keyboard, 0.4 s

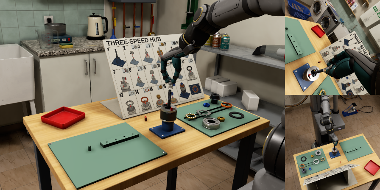R 95 247 791, 5 100 7, -76 0 64, 6, tips 13 29 104, 20 48 105, 5 49 105. Base. Camera 422, 1 36 93, 100 -3 0

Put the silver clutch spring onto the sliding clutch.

> f1 s1 k1 j2 x6
